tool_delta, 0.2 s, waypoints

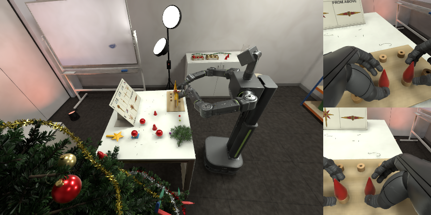R 134 870 1230, -25 79 -56, -91 0 42, 32, tips 12 17 105, 20 61 106, 6 62 105, -8 33 55, -18 33 50. L 129 870 1157, 0 79 61, 100 0 1, 31, tips 13 -17 105, 20 -61 105, 5 -61 105, -8 -33 55, -18 -33 50. Base. Camera 1916, -4 66 75, 100 7 0

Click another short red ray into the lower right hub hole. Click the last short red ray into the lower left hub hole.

R500499509500500500501t500500500i500500499m500501500l501500500 L500501509500500500501t500500500i500500500m500500500r500500500l500500499 B500500500
